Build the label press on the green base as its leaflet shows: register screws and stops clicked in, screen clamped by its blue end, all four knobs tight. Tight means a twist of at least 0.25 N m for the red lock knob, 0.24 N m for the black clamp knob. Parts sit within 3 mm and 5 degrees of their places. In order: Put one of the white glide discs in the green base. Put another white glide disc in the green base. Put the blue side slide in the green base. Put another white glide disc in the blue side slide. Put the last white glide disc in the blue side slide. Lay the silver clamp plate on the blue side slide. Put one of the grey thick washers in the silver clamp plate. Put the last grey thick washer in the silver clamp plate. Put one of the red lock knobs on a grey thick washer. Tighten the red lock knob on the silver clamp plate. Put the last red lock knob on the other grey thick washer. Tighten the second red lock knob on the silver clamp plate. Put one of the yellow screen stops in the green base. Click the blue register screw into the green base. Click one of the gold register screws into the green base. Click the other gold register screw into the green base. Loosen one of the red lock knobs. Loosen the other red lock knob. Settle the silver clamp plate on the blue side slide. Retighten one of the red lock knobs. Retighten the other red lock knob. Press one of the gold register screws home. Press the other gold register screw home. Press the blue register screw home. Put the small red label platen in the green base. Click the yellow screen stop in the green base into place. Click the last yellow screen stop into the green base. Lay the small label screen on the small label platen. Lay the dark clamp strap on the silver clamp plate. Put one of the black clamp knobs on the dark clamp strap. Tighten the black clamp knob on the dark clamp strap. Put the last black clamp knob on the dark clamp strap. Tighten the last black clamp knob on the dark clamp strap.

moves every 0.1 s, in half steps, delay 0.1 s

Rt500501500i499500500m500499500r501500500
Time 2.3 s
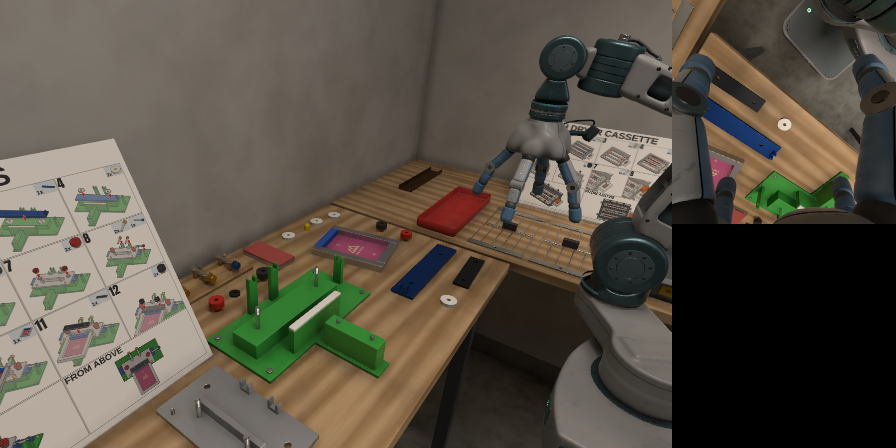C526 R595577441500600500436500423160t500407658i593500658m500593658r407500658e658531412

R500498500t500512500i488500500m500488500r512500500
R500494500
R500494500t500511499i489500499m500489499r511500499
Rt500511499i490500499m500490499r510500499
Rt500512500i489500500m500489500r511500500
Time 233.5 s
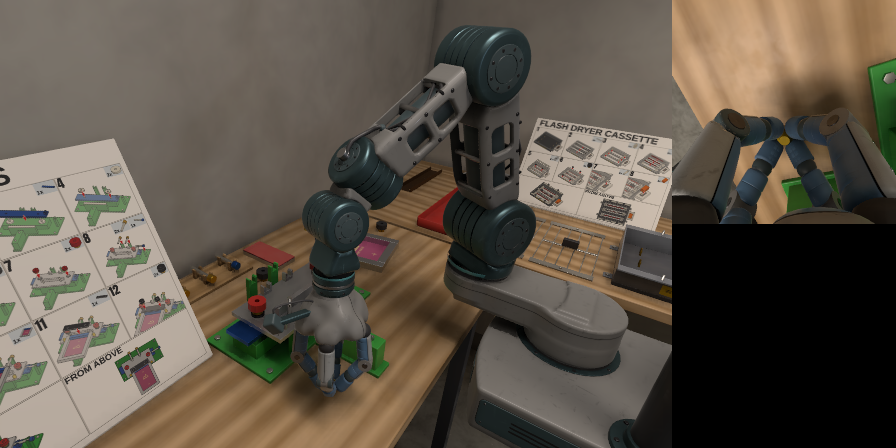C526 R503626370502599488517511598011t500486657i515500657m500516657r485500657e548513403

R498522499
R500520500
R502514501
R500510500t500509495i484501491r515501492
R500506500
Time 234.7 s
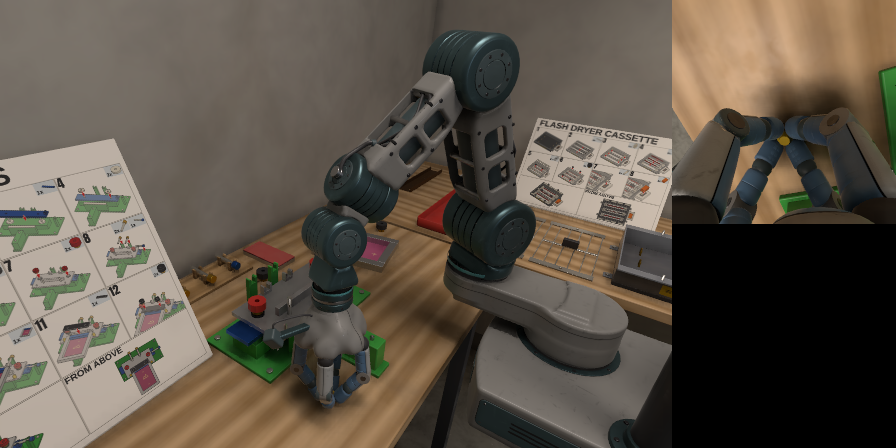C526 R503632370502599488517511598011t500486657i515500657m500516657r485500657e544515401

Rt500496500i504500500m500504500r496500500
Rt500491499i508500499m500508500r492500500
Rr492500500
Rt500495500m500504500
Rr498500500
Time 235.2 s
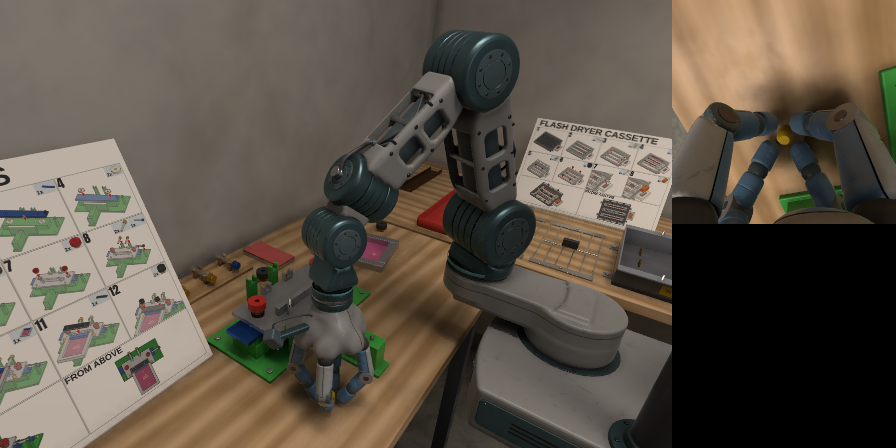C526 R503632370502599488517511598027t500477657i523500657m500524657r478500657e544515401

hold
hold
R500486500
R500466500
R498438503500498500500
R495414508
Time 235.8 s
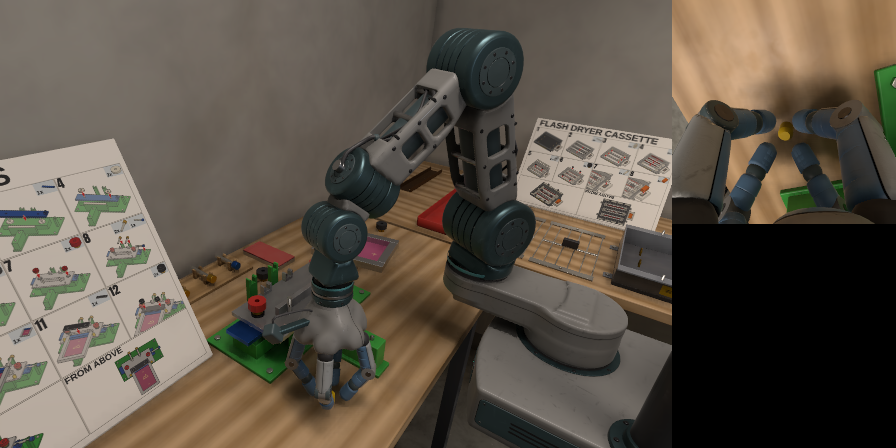C526 R502629370502599488517511598030t500476657i525500657m500525657r476500657e546514402

R480404523500498500500t500493500i507500500m500507500r493500500
R459408545502494501500
R440428566504492500500t500494500e500504526
R428450582506490502500
R421472592507488504500
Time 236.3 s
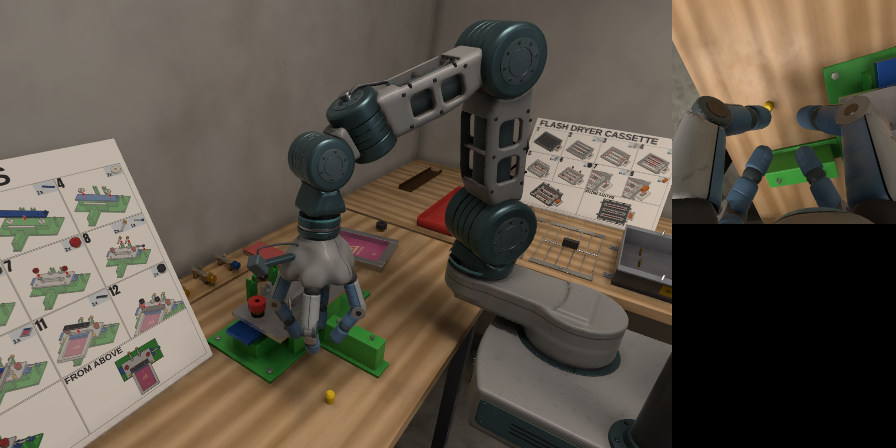C526 R495606379501599489513510599043t500469657i531500657m500531657r470500657e555511409

R416488593507488504500
R416502593508486503500
R417510596508486505500
R418512594508486505500
R418512594508486505500
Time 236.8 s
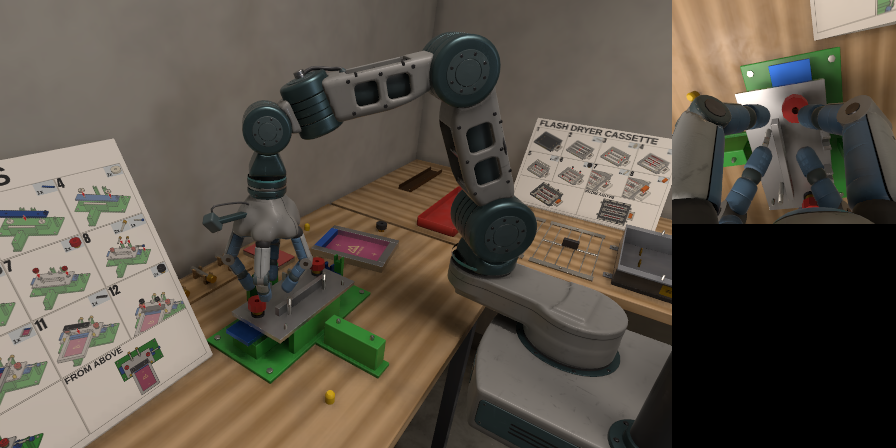C526 R473603403499600495501505600044t500468657i532500657m500532657r469500657e542516413

R416516593508486505500
R416516593508486505500
R418518594508488505500
R419524593507490504500
R422534588505492503500
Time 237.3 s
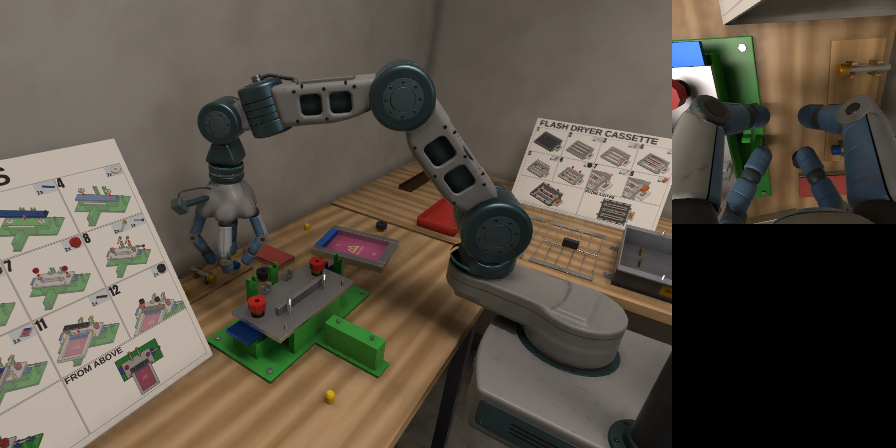C526 R450607428496600501488499599044t500468657i532500657m500532657r469500657e523528419

R430544579505494503500
R449552557
R470554531
R487542513
hold
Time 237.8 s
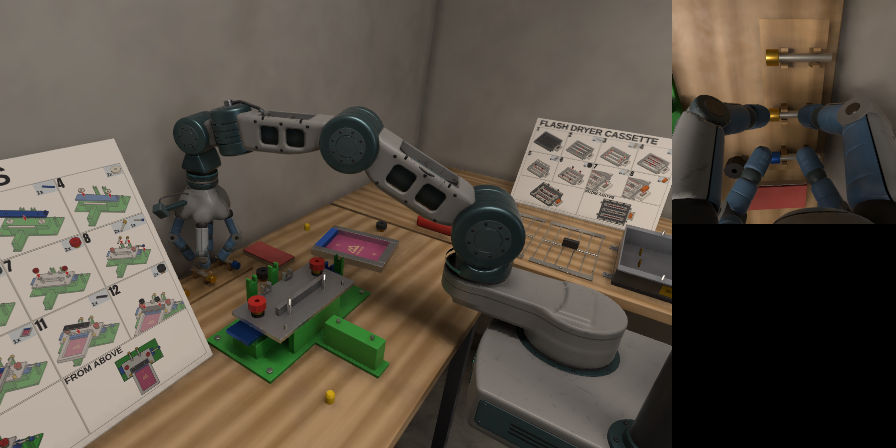C526 R435618446495600503483496599044t500468657i532500657m500532657r469500657e508547424

hold
hold
hold
R500516500
R500530500
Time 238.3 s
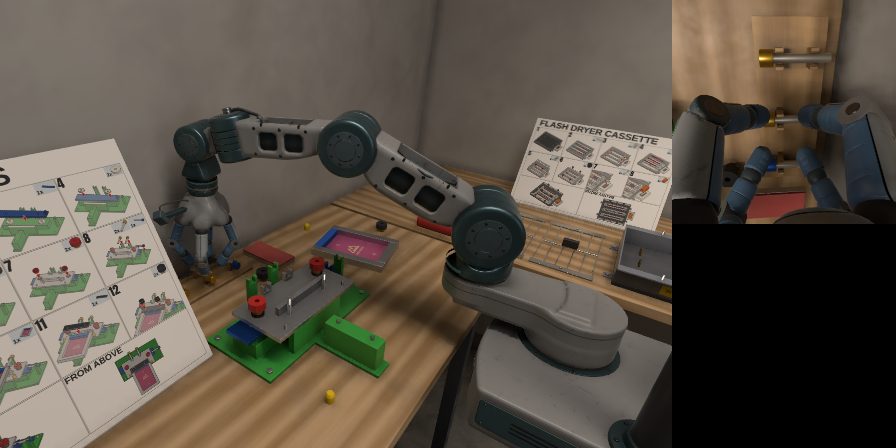C526 R435620446494600504484495599044t500468657i532500657m500532657r469500657e507548424

R500532500
R500528500
R500522500
R500516500
R500510500
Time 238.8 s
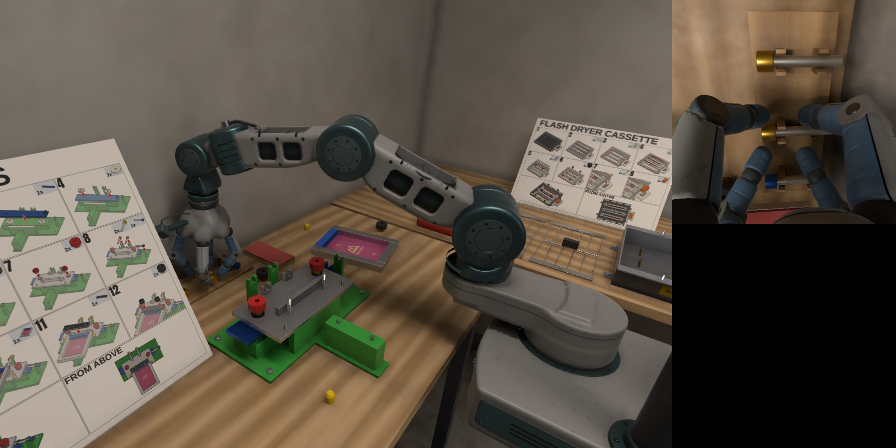C526 R435628446494600504484495599044t500468657i532500657m500532657r469500657e507550425

R500506500
hold
hold
Rt500504500i495500500m500496500r505500500
hold
Rt500504500m500496500r505500500
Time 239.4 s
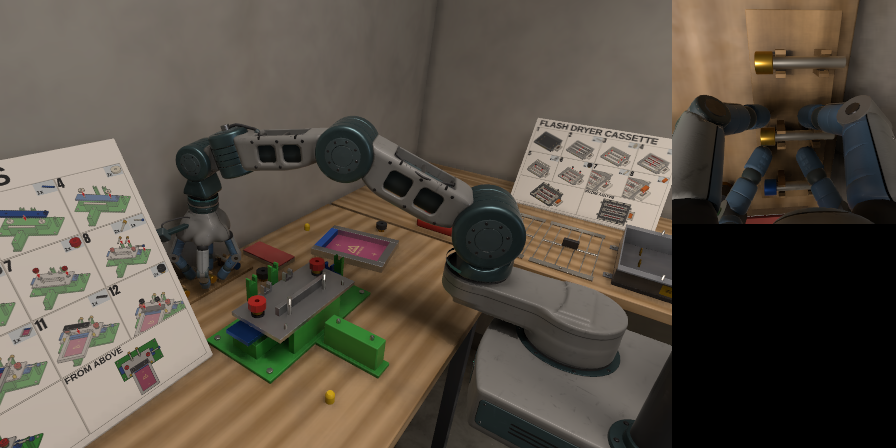C526 R434629446494600504484495599043t500469657i531500657m500531657r470500657e507551425

Rt500504500i495500500m500496500r505500500
Rt500504500i495500500m500496500r505500500
Rt500504500i495500500m500496500r505500500
Rt500499500i495500500m500496500r500500499
Rt500499500i495500500m500496500r499500500
